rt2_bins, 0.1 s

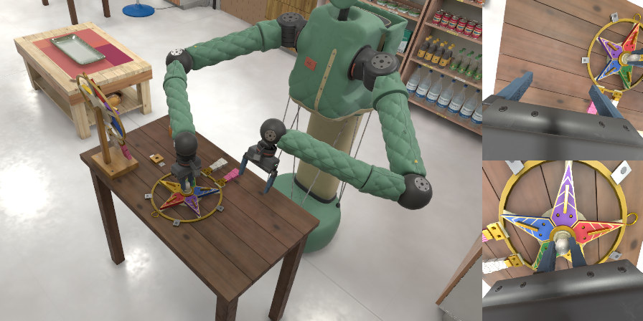R 855 -31 61, 0 1 -100, 100 2 0, 25. L 724 195 176, 28 -2 -96, 9 -100 4, 110. Base. Camera 1505 829 1159, -55 -50 -66, -72 69 8

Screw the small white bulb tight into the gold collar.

0 129 128 128 126 129 89 202 128 128 128 128 128 128 0 128 128 128
